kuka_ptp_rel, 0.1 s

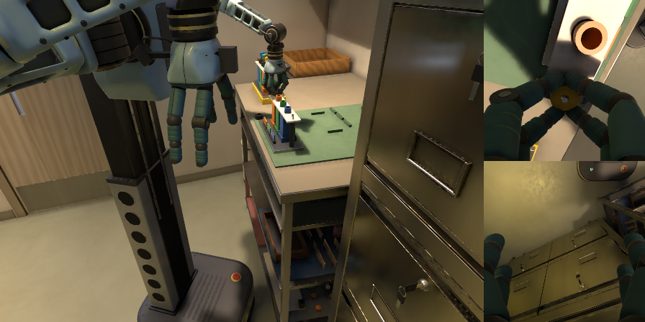R joints 96 94 -73 136 -73 106 134, 302 -329 1209, 0 0 -100, 0 100 0, 112, tips 19 -66 131, 19 66 131, -19 66 131, -19 -66 131. L joints 66 117 -94 128 -98 63 -124, 249 464 1003, 0 0 -100, -73 -69 0, 0, tips 19 8 130, 19 -8 131, -19 -7 130, -19 9 130. Torso joints 840. Base. Camera 477 -694 1402, -27 81 -52, 96 28 -6

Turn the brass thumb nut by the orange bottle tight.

L: PTP_REL {A1 -0.85, A2 0.06, A3 0.52, A4 0.00, A5 0.06, A6 -0.49, A7 -10.45}
L: GRIP(1.0)
L: SET_index({index_x 0.0, index_y -1.0, index_z 0.1})
